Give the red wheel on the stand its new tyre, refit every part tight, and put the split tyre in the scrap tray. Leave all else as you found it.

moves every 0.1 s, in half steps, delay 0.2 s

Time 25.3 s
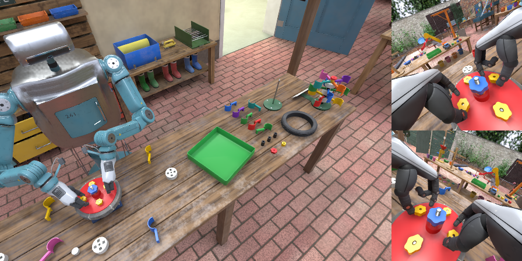C546 R372707350522595521569500427026t516515625i516568625m506544574e278687373 L392707365472595486454500589025t514484625i515431625m506457574e419688455

R474496567t500503500 L490496572t500498500e519522545
R515498549t501499500 L527498544t499501500
R529504550i500499500 L542504537
R520504559 L539506550t499501500
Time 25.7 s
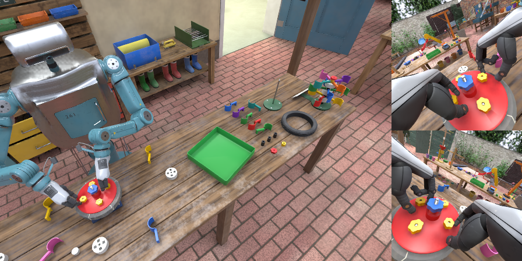C546 R366707355523595520568499427017t514526624i514572626m506544574e272688376 L388707373473595485454501589016t517474624i516429626m506457574e422692462

R523500525i501489499 L523502517i500510499
R530500472t500503500i500498499 L518500463t499497500i500505499
R515502451t500505500i500504500 L501502448t499496500i500505500
R488500463t500504500i500505500 L480500467t500496500i500504500
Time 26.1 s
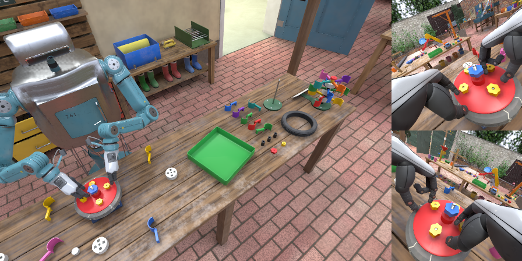C546 R373707360522595521569500427017t515525624i515570625m506544574e278690376 L396707375473595486454500589016t515475624i515431625m506457574e425692465

R479498481t500504500 L475496488t500496500i500504500
Rt500501500i500498500 Lt500501500i500505500
Rt500505499i500492499m500500499 Lt501497499i501504499
Rt501510497i501487498m500500497 Lt502490497i502510497m500500498
